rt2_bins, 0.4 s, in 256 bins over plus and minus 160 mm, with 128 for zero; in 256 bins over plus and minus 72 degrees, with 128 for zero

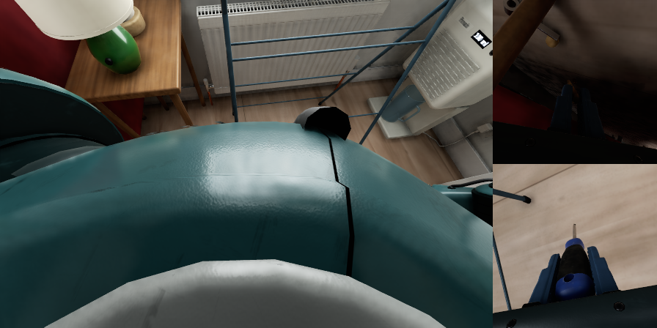R 342 -307 206, 30 -36 -88, -92 -36 -16, 33. L 203 617 109, 19 76 -62, -97 3 -26, 9. Base. Head 18 69. Camera 83 17 918, 34 11 -93, 31 -95 0

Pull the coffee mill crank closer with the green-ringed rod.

0 128 128 128 128 128 128 255 135 132 130 125 123 133 255 128 128 128 128 128
